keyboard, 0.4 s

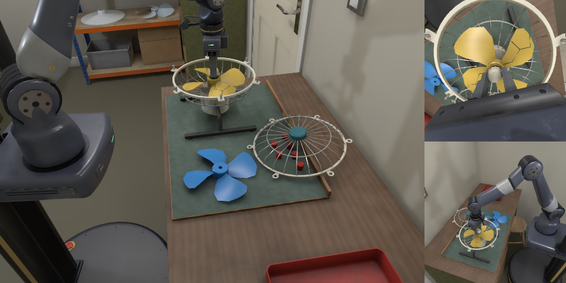R -16 467 913, 0 100 0, 6 0 100, 31. Base. Camera 1465, -3 64 77, 100 4 0

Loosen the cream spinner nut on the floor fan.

> q44 x31
